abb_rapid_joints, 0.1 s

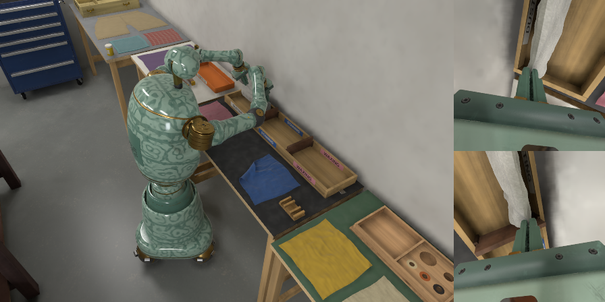R joints 91 -5 -64 63 84 -116 5, 653 40 121, 40 0 -92, 92 1 40, 3. L joints 99 45 -80 91 99 -97 -14, 650 254 121, 40 0 -92, -92 -1 -40, 3. Torso joints 216. Base. Camera -321 -1174 1155, 37 63 -68, 86 -50 1
T_ROB_R: MoveAbsJ [91.1,-4.6,-63.6,62.8,83.7,-116.4,4.9], vmax, fine, tool0;
T_ROB_R: g_MoveTo 2.7;
T_ROB_L: MoveAbsJ [99.3,44.6,-79.9,91.1,99.5,-96.7,-13.8], vmax, fine, tool0;
T_ROB_L: g_MoveTo 2.5;
Set_torso [216.1];
Set_base [0.0,0.0,0.0];

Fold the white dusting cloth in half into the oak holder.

T_ROB_R: MoveAbsJ [87.5,-2.4,-65.3,69.1,83.6,-117.9,9.3], vmax, fine, tool0;
T_ROB_R: g_MoveTo 5.0;
T_ROB_L: MoveAbsJ [96.8,46.9,-81.0,96.2,97.1,-95.6,-10.6], vmax, fine, tool0;
T_ROB_L: g_MoveTo 4.4;
Set_base [-0.1,0.0,0.0];
